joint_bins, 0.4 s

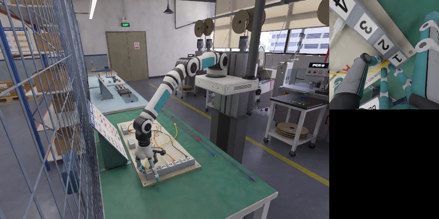R joints -23 84 45 0 51 31, 698 277 842, 0 0 -100, 99 -14 0, 21, tips 0 -19 147, 111 -36 131, 11 15 147, -11 15 146, -113 -37 129. Torso joints 856. Base. Camera 883 987 1443, -36 -86 -36, -92 40 -4

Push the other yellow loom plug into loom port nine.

129 102 159 128 123 126 35 128 128 128 128 128 128 128 128 128 128 128 128 128 128 128 128 128 128 128
